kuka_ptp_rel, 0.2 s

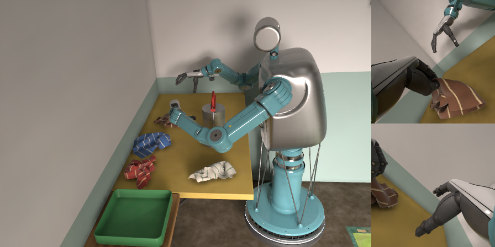R joints 47 35 -27 125 15 -76 37, 604 -201 161, 49 5 -87, 87 8 49, 96, tips 15 -12 123, 22 105 125, 4 106 125. L joints 64 26 -55 80 110 -31 -57, 627 -7 94, 27 -61 -74, -29 68 -67, 0, tips 16 -42 121, 21 -56 124, 4 -58 124. Torso joints 201. Base. Camera 175 1464 865, 23 -84 -48, -97 -22 -8

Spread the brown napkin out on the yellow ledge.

L: PTP_REL {A1 0.81, A2 0.36, A3 -0.33, A4 0.78, A5 -0.69, A6 0.13, A7 1.73}
L: GRIP(0.2)
